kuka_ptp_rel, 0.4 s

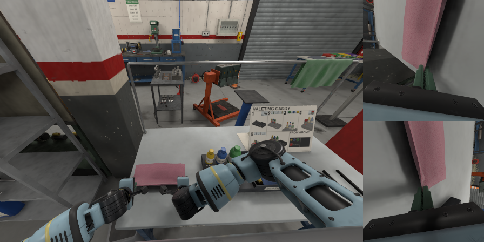R joints 76 12 -120 106 -161 83 28, 384 -25 826, 64 0 -77, 77 0 64, 3. L joints 23 45 -57 121 -1 -71 157, 389 215 829, 65 2 -76, -76 1 -65, 3. Torso joints 517. Base. Camera 99 -5 1454, 79 -4 -62, -5 -100 0

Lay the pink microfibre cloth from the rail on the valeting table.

R: PTP_REL {A1 -0.01, A2 0.15, A3 -0.07, A4 0.23, A5 -0.23, A6 -0.13, A7 0.08}
R: GRIP(19.7)
L: PTP_REL {A1 0.09, A2 0.26, A3 0.04, A4 0.13, A5 0.34, A6 0.21, A7 0.00}
L: GRIP(19.8)
